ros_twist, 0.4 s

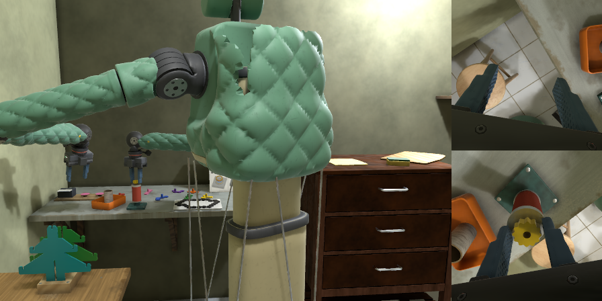R 741 151 140, 0 0 -100, -85 -53 0, 36. L 695 438 202, 28 8 -96, 30 -95 0, 66. Base. Camera -979 719 553, 83 -54 -15, -54 -84 0

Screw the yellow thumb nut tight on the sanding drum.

right_twist: {linear: {x: -0.001, y: -0.001, z: 0.000}, angular: {x: 0.00, y: 0.00, z: 0.56}}
right_gripper: {position: 0.042}
left_twist: {linear: {x: 0.001, y: 0.000, z: 0.000}, angular: {x: 0.00, y: 0.00, z: 0.00}}
left_gripper: {position: 0.066}
cmd_vel: {linear: {x: 0.000, y: 0.000}, angular: {z: 0.000}}
